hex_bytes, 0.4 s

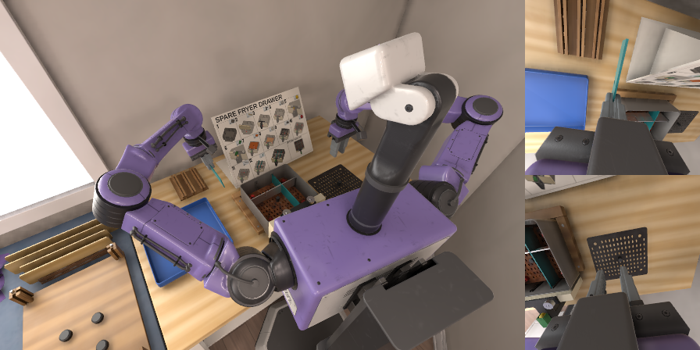R 277 623 720, 0 100 0, 84 0 55, 28. L -193 629 655, 16 98 9, 83 -18 53, 2. Base. Camera 796, 0 72 69, 100 1 0

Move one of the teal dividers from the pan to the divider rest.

800800800800800800B2EB7262BA2472480780DFFF800800800
